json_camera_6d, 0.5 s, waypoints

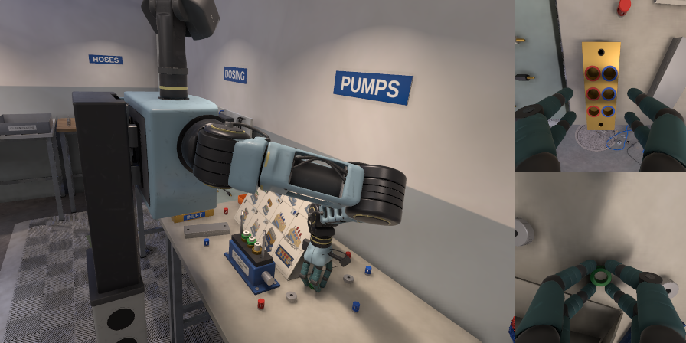R 169 324 920, -5 94 33, -65 22 -73, 10, tips 19 -12 131, 19 14 131, -19 14 131, -19 -14 131. L -263 97 1266, -6 94 32, 49 31 -82, 70, tips 19 43 131, 19 -43 131, -19 -42 131, -19 43 131. Base. Camera 1410, 5 -94 -32
{"right": {"position": [0.169, 0.324, 0.920], "rotation": [0.755, 0.254, -0.605, -0.654, 0.216, -0.725], "gripper": 0.010, "thumb": [0.019, -0.012, 0.131], "index": [0.019, 0.014, 0.131], "middle": [-0.019, 0.014, 0.131], "ring": [-0.019, -0.014, 0.131]}, "left": {"position": [-0.263, 0.097, 1.266], "rotation": [0.871, -0.111, 0.478, 0.487, 0.310, -0.816], "gripper": 0.070, "thumb": [0.019, 0.043, 0.131], "index": [0.019, -0.043, 0.131], "middle": [-0.019, -0.042, 0.131], "ring": [-0.019, 0.043, 0.131]}, "base": [0.000, 0.000, 0.000]}

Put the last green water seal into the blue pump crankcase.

{"right": {"position": [0.169, 0.317, 0.915], "rotation": [0.755, 0.255, -0.604, -0.654, 0.212, -0.727], "gripper": 0.005, "thumb": [0.019, -0.010, 0.130], "index": [0.019, 0.010, 0.130], "middle": [-0.019, 0.012, 0.131], "ring": [-0.019, -0.011, 0.130]}, "left": {"position": [-0.263, 0.097, 1.266], "rotation": [0.871, -0.111, 0.478, 0.487, 0.311, -0.816], "gripper": 0.070, "thumb": [0.019, 0.043, 0.131], "index": [0.019, -0.043, 0.132], "middle": [-0.019, -0.043, 0.131], "ring": [-0.019, 0.043, 0.131]}, "base": [0.000, 0.000, 0.000]}
